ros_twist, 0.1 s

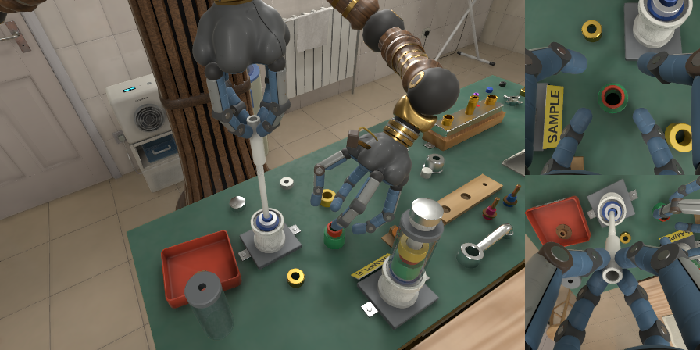R 720 8 324, 0 1 -100, 85 53 1, 15, tips 0 -17 178, 17 0 178, 0 18 178, -18 0 178. L 769 147 95, 12 -67 -74, -61 -64 48, 79, tips 0 49 179, 50 0 179, 0 -50 179, -50 0 179. Base. Camera 1146 -83 601, -73 16 -67, 30 95 -10

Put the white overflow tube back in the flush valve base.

right_twist: {linear: {x: 0.000, y: -0.001, z: -0.077}, angular: {x: 0.00, y: 0.00, z: 0.00}}
right_gripper: {position: 0.000}
right_thumb: {thumb_x: 0.000, thumb_y: 0.000, thumb_z: 0.000}
right_index: {index_x: 0.000, index_y: 0.000, index_z: 0.000}
right_middle: {middle_x: 0.000, middle_y: 0.000, middle_z: 0.000}
right_ring: {ring_x: 0.000, ring_y: 0.000, ring_z: 0.000}
left_twist: {linear: {x: 0.006, y: -0.043, z: -0.096}, angular: {x: 0.05, y: 0.02, z: 0.00}}
left_gripper: {position: 0.079}
left_thumb: {thumb_x: 0.000, thumb_y: 0.000, thumb_z: 0.000}
left_index: {index_x: 0.000, index_y: 0.000, index_z: 0.000}
left_middle: {middle_x: 0.000, middle_y: 0.000, middle_z: 0.000}
left_ring: {ring_x: 0.000, ring_y: 0.000, ring_z: 0.000}
cmd_vel: {linear: {x: 0.000, y: 0.000}, angular: {z: 0.00}}
